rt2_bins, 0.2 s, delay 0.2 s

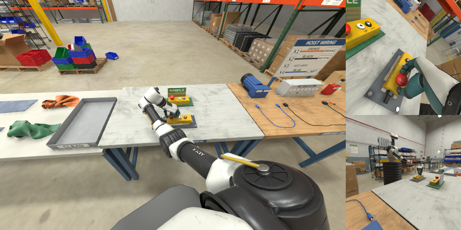R 554 -316 71, 0 0 -100, -39 -92 0, 41, tips 12 17 124, 24 73 126, 6 74 125, -10 42 56, -22 42 51. Base. Head -30 45. Camera 65 -44 648, 61 -35 -71, -50 -87 0

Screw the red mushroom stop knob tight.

0 127 127 140 126 123 128 66 128 129 128 128 128 128 128 128 128 128 128 128 128 127 129 128 128 128 128 128
